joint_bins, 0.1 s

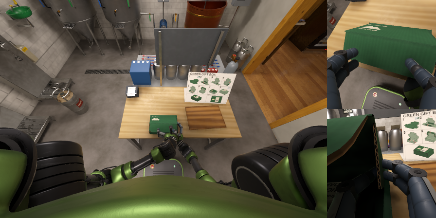R joints -14 -19 68 143 -50 -66, 443 -110 93, 100 3 7, 2 -100 1, 0, tips 0 -7 144, 12 7 145, -12 8 145. L joints -64 -17 117 -30 -61 151, 359 -15 181, 66 33 -67, 22 -94 -24, 82, tips 0 51 146, 12 -48 146, -12 -48 147. Torso joints 758. Base. Camera 96 -1 947, 50 0 -87, -1 -100 0

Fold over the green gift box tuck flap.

128 128 128 128 128 128 0 128 128 128 128 128 128 128 128 128 128 128 128 128 128 128 167 128 128 128 128 128 128 128 128 128 128 128 128 128
